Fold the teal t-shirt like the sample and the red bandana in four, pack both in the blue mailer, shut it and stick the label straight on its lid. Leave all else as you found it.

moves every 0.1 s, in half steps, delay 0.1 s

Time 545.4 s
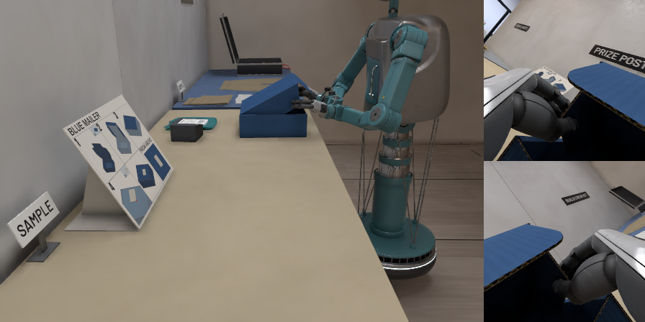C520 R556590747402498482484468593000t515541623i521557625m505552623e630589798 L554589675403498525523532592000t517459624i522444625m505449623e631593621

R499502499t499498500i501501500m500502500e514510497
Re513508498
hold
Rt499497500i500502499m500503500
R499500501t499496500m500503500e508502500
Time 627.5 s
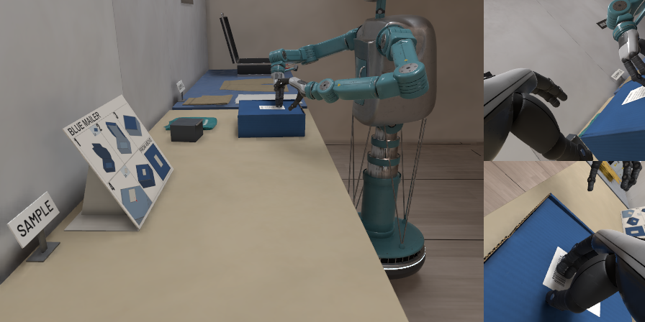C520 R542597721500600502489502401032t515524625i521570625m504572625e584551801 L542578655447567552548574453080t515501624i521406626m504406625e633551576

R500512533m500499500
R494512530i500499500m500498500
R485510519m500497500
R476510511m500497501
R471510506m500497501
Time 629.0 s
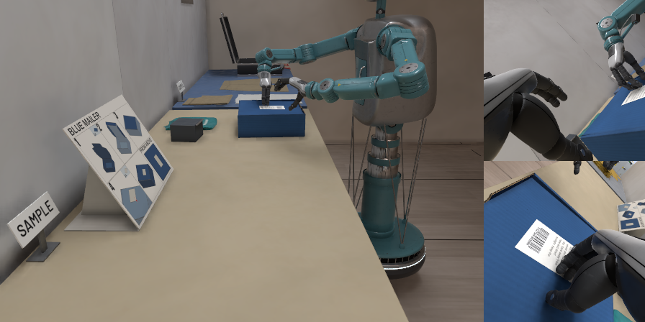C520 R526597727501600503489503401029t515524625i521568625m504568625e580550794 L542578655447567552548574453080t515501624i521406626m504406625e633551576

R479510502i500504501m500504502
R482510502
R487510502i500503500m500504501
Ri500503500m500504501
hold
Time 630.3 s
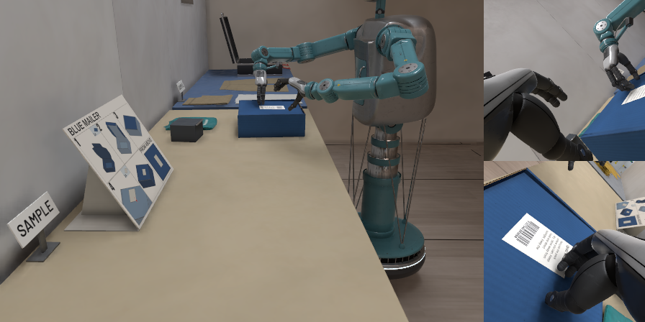C520 R522594727500600504489504401038t515522625i521574626m503576627e578548791 L541578655447567552548574453080t515501624i521406626m504406625e633551576

R505468524490514505500t500495500i500503500m500500499
R510472533488520508500
R515474540485522508500t500496500i500504500m500503499
R521476546485522508500
R524480551486522506500t500496500i500504500m500504500
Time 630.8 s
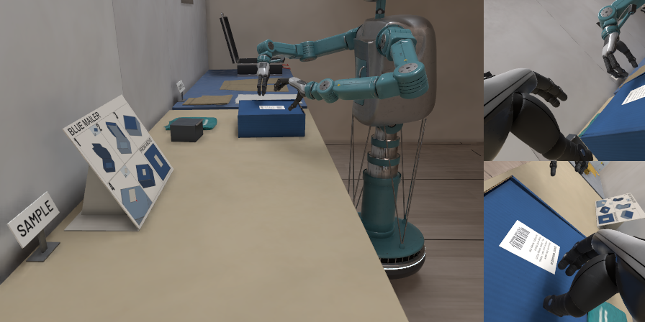C520 R524586734495600495476494403045t515517625i521577626m504577625e584548804 L542578655447567552548574453080t515501624i521406626m504406625e633551576

R527482554486522506500e557498571
R527484554485522508500t501495500i500504500m500504500e560496568
R527486554485522508500
R525488553483520506500t500496500i500504500m500504500
R524488551486520506500t500496500i500504500m500503500
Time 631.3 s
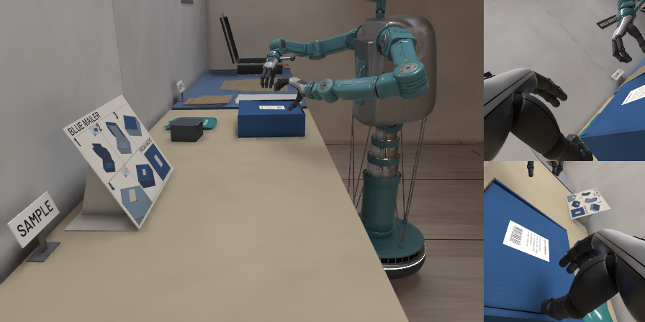C520 R530581748485598484458479412056t515511625i521582625m504583625e600548822 L542578655447567552548574453080t515501624i521406626m504406625e633551576

R524490548486520506500t500496500i500504500m500504500
R522492547486520506500t500496500i500504500m500504500
R521492546486520506500t500496500i500504500m500505500
R522492544488520508500t500495500i500504500m500504500
R523494546488518508500t500495500i500505500m500505500
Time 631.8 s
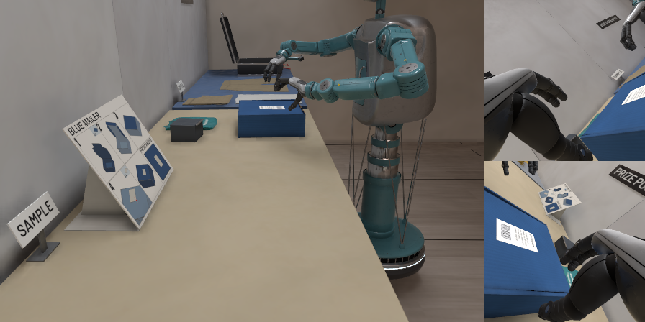C520 R536578760475594475444465425067t515506625i521588626m504588625e617545834 L542578655447567552548574453080t515501624i521406626m504406625e633551576

R525494547486518506500t500495500i500505500m500504500
R523496543487518505500t500495500i500505500m500505500
R520496537489516506500
R516498530490514505500t500497500i500503500m500503500
R511500524494510503500
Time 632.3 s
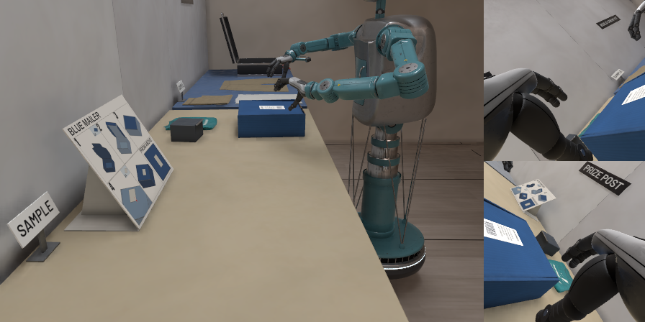C520 R541576771465589470435454439082t515499625i521595626m504595625e632538841 L542578655447567552548574453080t515501624i521406626m504406625e633551576

R509500514496506502500
R503500506
hold
hold
hold
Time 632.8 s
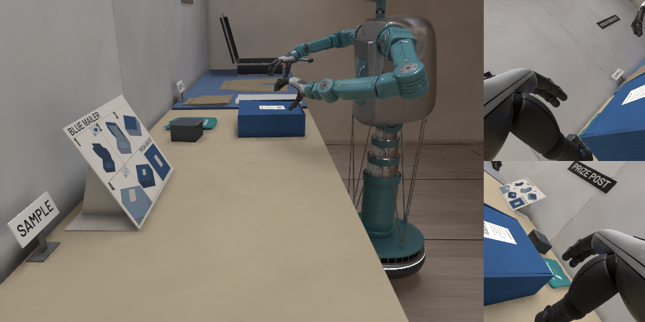C520 R543575775462587469433451445085t515497625i521597626m504596625e637535842 L542578655447567552548574453080t515501624i521406626m504406625e633551576

hold
hold
hold
hold
hold
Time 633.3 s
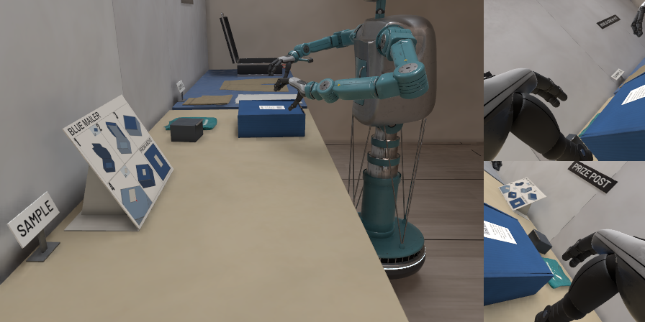C520 R543576775462587469433451444085t515497625i521597626m504596625e636535842 L542578655447567552548574453080t515501624i521406626m504406625e633551576

hold
hold
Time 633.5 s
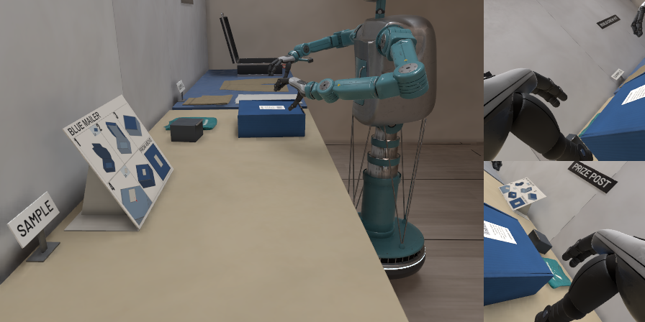C520 R543575775462587469433451444085t515497625i521597626m504596625e636535842 L542578655447567552548574453080t515501624i521406626m504406625e633551576

hold
hold
hold
hold
hold
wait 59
done
